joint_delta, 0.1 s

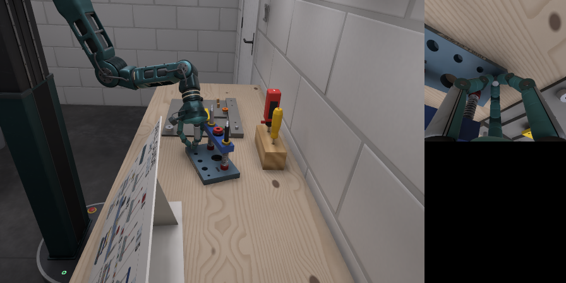R joints 14 17 86 -33 -80 -123, 488 -159 42, 0 0 -100, -32 95 0, 9, tips 0 -12 152, 11 6 152, -11 6 152. Torso joints 791. Base. Camera 499 -1008 547, 6 86 -51, 100 -4 4

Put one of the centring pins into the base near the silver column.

R500500498500502502491t500510495i487492493m513493493 B500500500
